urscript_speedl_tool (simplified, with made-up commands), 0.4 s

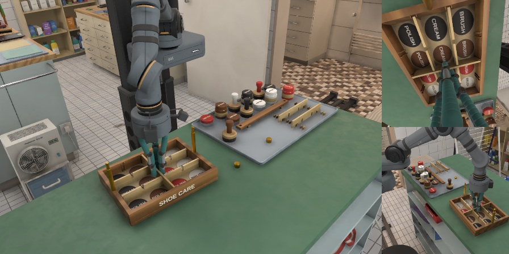R -125 564 678, -1 100 0, -91 -1 42, 11. Base. Camera 602, -3 53 85, 100 5 0

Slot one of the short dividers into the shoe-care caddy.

speedl(in_tool([0.000, -0.001, 0.002, 0.00, -0.01, -0.01]), a=5)
rq_move(213)
set_base([0.000, 0.000, 0.000])
